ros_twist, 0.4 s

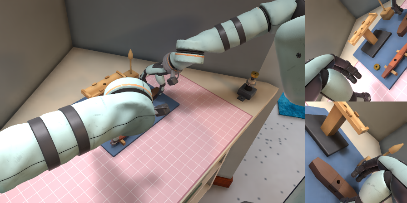R 603 -155 48, 0 0 -100, 96 27 0, 42, tips 13 12 104, 20 66 105, 5 67 105. L 477 87 123, 0 0 -100, -100 1 0, 30, tips 13 -18 104, 18 -60 105, 4 -61 105. Camera 168 254 566, 52 -50 -69, -64 -77 7

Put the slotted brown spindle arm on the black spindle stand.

right_twist: {linear: {x: 0.001, y: 0.000, z: -0.045}, angular: {x: 0.02, y: 0.01, z: 0.00}}
right_gripper: {position: 0.027}
right_thumb: {thumb_x: 0.000, thumb_y: 0.008, thumb_z: 0.000}
right_index: {index_x: 0.000, index_y: -0.012, index_z: 0.000}
right_middle: {middle_x: 0.000, middle_y: -0.012, middle_z: 0.000}
left_twist: {linear: {x: 0.000, y: -0.001, z: -0.001}, angular: {x: 0.00, y: 0.00, z: 0.00}}
left_gripper: {position: 0.030}
left_thumb: {thumb_x: 0.000, thumb_y: 0.000, thumb_z: 0.000}
left_index: {index_x: 0.000, index_y: 0.000, index_z: 0.000}
left_middle: {middle_x: 0.000, middle_y: 0.000, middle_z: 0.000}
